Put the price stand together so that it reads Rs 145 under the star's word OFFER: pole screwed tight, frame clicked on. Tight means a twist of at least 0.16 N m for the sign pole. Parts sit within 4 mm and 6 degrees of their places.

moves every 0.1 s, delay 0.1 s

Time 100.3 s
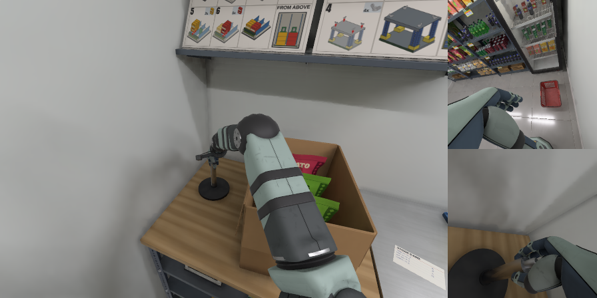C533 R484631418499600500473500596016t509532603i521559605m503561605r490555602e514548334 L389531167470593521471470591081t513510603i518411604m503411605r489410602e444513217 E453533

R501499499500503500500
R501499499500505500500t516532481
R501499499500500500500
hold
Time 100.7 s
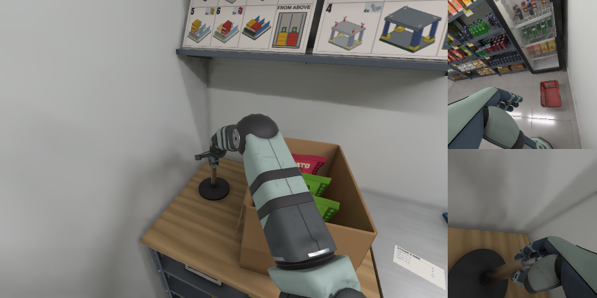C533 R485631418499600500475500597016t510532604i520559605m503562605r490555602e514548334 L389531167470593521471470591081t513510603i518411604m503411605r489410602e444513217 E453533

hold
Rt516532480i496478492
hold
Rt511529483i498479493m501489496
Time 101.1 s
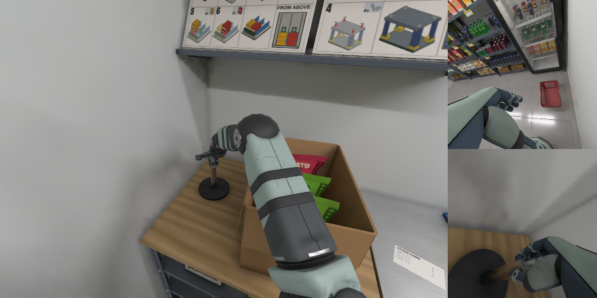C533 R484631418499600500473499596000t525549596i516554604m502558604r490555602e514548334 L389531167470593521471470591081t513510603i518411604m503411605r489410602e444513217 E453533

R504501497t495497502i501496499m501498499
R505501495t492474514i503509502m500506502
Rt491473514i502510502m499507502r500501500
Rt491477511
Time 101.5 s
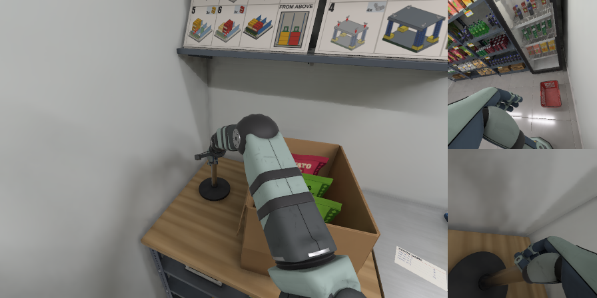C533 R484631418499600500474500597006t524541600i518558605m503562605r490555602e514548334 L389531167471593521471470591081t513510603i518411604m503411605r489410602e445513217 E453533

Rt493488504i501504501m500502500r500502500
Rt492494501i500502500m500502500r500503500
R501496500t492492500i500505500m500505500r500506500
R500486500t492483500i499509500m500508500r500509500
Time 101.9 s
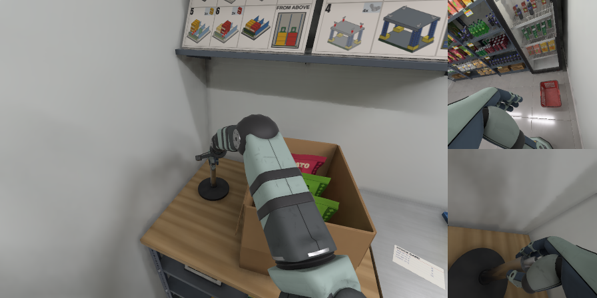C533 R485631418499600500475500597025t514527604i519564605m502565605r490559602e514548334 L389531167470593521471470591081t513510603i518411604m503411605r489410602e444513217 E453533

R500476500t497481500i499511500m501510500r500510500
R500471500t501487500i499506500m501507500
R500473500i499501500m501502500
R500481500i499498500m500499500
